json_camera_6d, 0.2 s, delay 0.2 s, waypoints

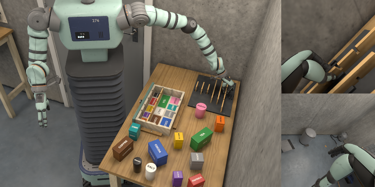R -414 102 1172, -1 74 68, 8 68 -73, 81, tips 13 -10 103, 18 89 104, 3 90 105. L 526 -10 1639, -1 74 67, -93 -25 26, 2, tips 12 -31 105, 17 -44 106, 4 -46 104. Base. Camera 1136, 1 -74 -68
{"right": {"position": [-0.414, 0.102, 1.172], "rotation": [0.997, -0.048, 0.066, 0.081, 0.676, -0.732], "gripper": 0.081, "thumb": [0.013, -0.010, 0.103], "index": [0.018, 0.089, 0.104], "middle": [0.003, 0.090, 0.105]}, "left": {"position": [0.526, -0.010, 1.639], "rotation": [-0.357, 0.626, -0.694, -0.934, -0.247, 0.258], "gripper": 0.002, "thumb": [0.012, -0.031, 0.105], "index": [0.017, -0.044, 0.106], "middle": [0.004, -0.046, 0.104]}, "base": [0.000, 0.000, 0.000]}

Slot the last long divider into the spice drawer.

{"right": {"position": [-0.414, 0.103, 1.173], "rotation": [0.997, -0.049, 0.065, 0.081, 0.676, -0.733], "gripper": 0.081, "thumb": [0.013, -0.010, 0.103], "index": [0.018, 0.089, 0.104], "middle": [0.003, 0.090, 0.105]}, "left": {"position": [0.527, -0.032, 1.618], "rotation": [-0.364, 0.626, -0.689, -0.931, -0.257, 0.259], "gripper": 0.000, "thumb": [0.014, -0.043, 0.101], "index": [0.017, -0.038, 0.103], "middle": [0.004, -0.046, 0.105]}, "base": [0.000, 0.000, -0.001]}
